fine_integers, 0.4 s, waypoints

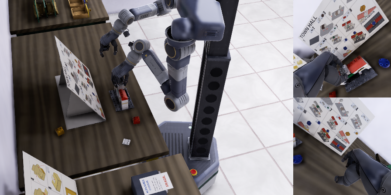R 443 -161 103, 0 0 -100, 94 34 0, 35, tips 15 12 125, 15 81 125, 6 44 74, -9 40 66, -21 39 59. L 351 94 105, -3 10 -99, -94 -34 0, 15, tips 15 -27 124, 15 -68 125, 6 -45 63, -10 -43 56, -22 -42 51. Base. Camera 178 1380 1243, 2 -72 -69, -100 -4 1
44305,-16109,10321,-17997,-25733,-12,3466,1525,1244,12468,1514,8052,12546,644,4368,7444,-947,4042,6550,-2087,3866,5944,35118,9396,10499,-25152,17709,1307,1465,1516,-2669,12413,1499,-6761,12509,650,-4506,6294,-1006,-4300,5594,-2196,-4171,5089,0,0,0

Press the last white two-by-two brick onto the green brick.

44301,-16015,10344,-17925,-25751,18,3477,1485,1233,12463,1462,8100,12534,645,4370,7397,-951,4048,6550,-2067,3855,5943,35070,9386,9592,-25153,17708,1305,23,1644,-4403,11960,1764,-4969,12001,651,-4384,6328,-1018,-4325,5584,-2126,-4091,5156,28,7,-3
